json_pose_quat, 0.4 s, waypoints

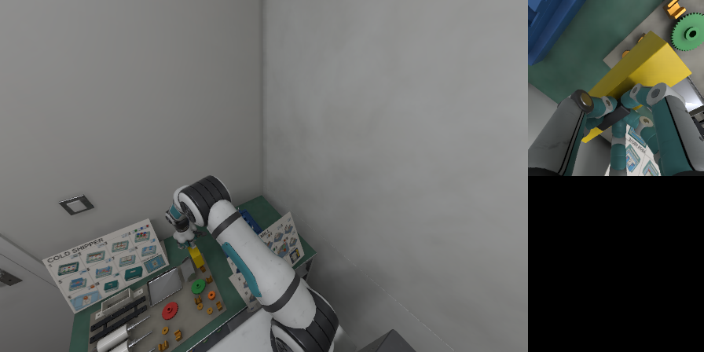R 669 171 201, 12 0 -99, 10 99 1, 13, tips 0 -12 145, 20 -5 143, 8 12 145, -6 15 145, -21 -8 143. Base. Camera 16 141 1033, 67 -44 -60, -55 -83 0
{"arm": {"position": [0.669, 0.171, 0.201], "rotation": [0.058, 0.050, 0.997, 0.001], "gripper": 0.013, "thumb": [0.000, -0.012, 0.145], "index": [0.020, -0.005, 0.143], "middle": [0.008, 0.012, 0.145], "ring": [-0.006, 0.015, 0.145], "little": [-0.021, -0.008, 0.143]}, "base": [0.000, 0.000, 0.000]}

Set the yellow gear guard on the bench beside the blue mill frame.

{"arm": {"position": [0.769, 0.120, 0.168], "rotation": [0.067, 0.074, 0.995, 0.002], "gripper": 0.020, "thumb": [0.005, 0.012, 0.127], "index": [-0.004, 0.010, 0.124], "middle": [0.000, -0.023, 0.118], "ring": [0.001, -0.020, 0.118], "little": [-0.020, 0.010, 0.139]}}
